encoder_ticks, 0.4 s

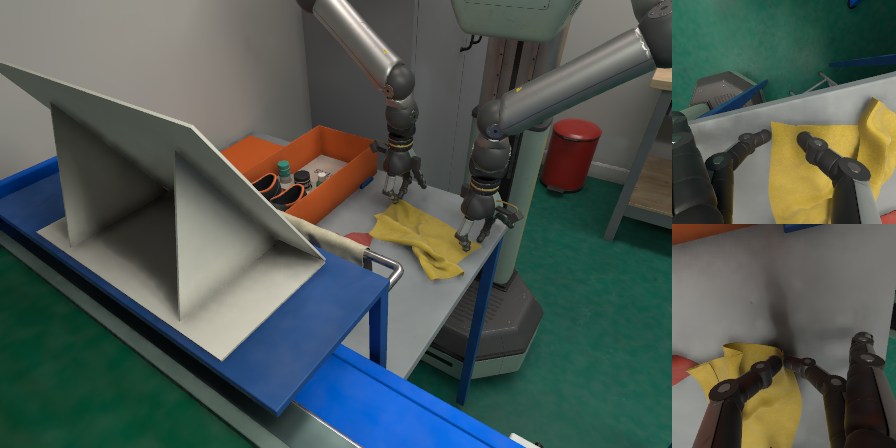R joints 85 21 -125 106 -56 -14 -2, 412 -104 37, 1 0 -100, -99 10 -1, 0, tips 0 -11 143, 23 84 143, 0 7 145, -23 87 141. L joints 83 24 -123 98 -54 -11 -35, 453 124 19, 0 -1 -100, 95 -31 1, 29, tips 0 24 145, 23 -103 129, 0 -22 147, -23 -103 129. Torso joints 887. Base. Camera 1274 372 711, -62 -49 -61, -59 80 -5
3021,2286,627,3257,1414,1886,2028,0,0,-11,143,23,84,143,0,7,145,-23,87,141,2990,2316,647,3159,1431,1921,1645,29,0,24,145,23,-103,129,0,-22,147,-23,-103,129,887,0,0,2048

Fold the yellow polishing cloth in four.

3021,2286,627,3256,1414,1887,2028,0,0,-7,142,23,89,139,0,-1,141,-23,90,139,2986,2314,646,3154,1433,1920,1642,22,0,21,144,23,-102,130,0,-16,145,-23,-102,130,887,0,0,2048
